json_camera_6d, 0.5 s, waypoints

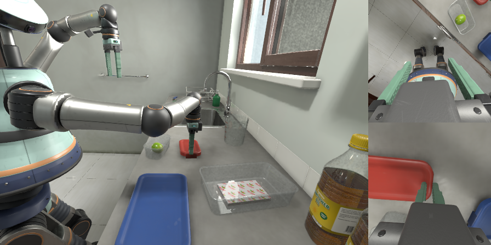R 31 127 767, -4 97 26, 8 26 -96, 12. L -306 -213 748, -3 95 33, 71 25 -66, 80. Camera 404, 3 -94 -33
{"right": {"position": [0.031, 0.127, 0.767], "rotation": [0.996, 0.014, 0.091, 0.085, 0.258, -0.962], "gripper": 0.012}, "left": {"position": [-0.306, -0.213, 0.748], "rotation": [0.707, -0.210, 0.675, 0.706, 0.251, -0.662], "gripper": 0.080}}

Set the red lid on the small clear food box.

{"right": {"position": [0.029, 0.102, 0.758], "rotation": [0.998, 0.013, 0.063, 0.057, 0.273, -0.960], "gripper": 0.000}, "left": {"position": [-0.306, -0.213, 0.748], "rotation": [0.707, -0.210, 0.675, 0.706, 0.251, -0.662], "gripper": 0.080}}
